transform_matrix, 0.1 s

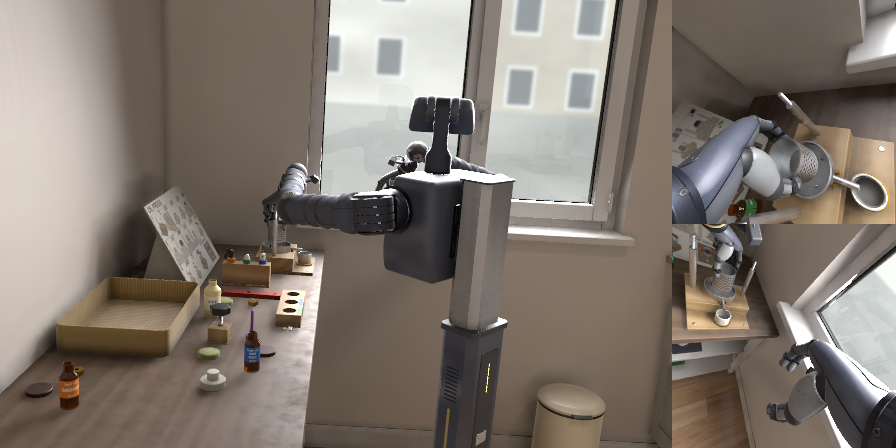R 470 -291 240, 0 0 -100, 100 0 0, 57, tips 15 11 124, 24 83 125, 6 83 125, -10 40 66, -21 39 59. L 729 -18 150, 0 0 -100, -100 0 0, 56, tips 15 -12 125, 24 -83 126, 7 -84 125, -10 -43 56, -22 -42 51. Base. Camera -1038 1459 682, 69 -69 -22, -70 -72 6
right matrix: 0.004 1.000 -0.002 0.470 1.000 -0.004 -0.002 -0.291 -0.002 -0.002 -1.000 0.240; gripper: 0.057; thumb: 0.015 0.011 0.124; index: 0.024 0.083 0.125; middle: 0.006 0.083 0.125; ring: -0.010 0.040 0.066; little: -0.021 0.039 0.059
left matrix: -0.004 -1.000 0.004 0.729 -1.000 0.004 -0.001 -0.018 0.001 -0.004 -1.000 0.150; gripper: 0.056; thumb: 0.015 -0.012 0.125; index: 0.024 -0.083 0.126; middle: 0.007 -0.084 0.125; ring: -0.010 -0.043 0.056; little: -0.022 -0.042 0.051
base: 0.000 0.000 0.000

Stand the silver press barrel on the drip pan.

right matrix: 0.004 1.000 -0.002 0.470 1.000 -0.004 -0.002 -0.291 -0.002 -0.002 -1.000 0.241; thumb: 0.015 0.010 0.124; index: 0.024 0.082 0.125
left matrix: -0.004 -1.000 -0.001 0.728 -1.000 0.004 0.003 -0.017 -0.003 0.001 -1.000 0.148; gripper: 0.041; thumb: 0.016 -0.026 0.123; index: 0.023 -0.077 0.125; middle: 0.006 -0.075 0.124; ring: -0.010 -0.044 0.056; little: -0.021 -0.041 0.052
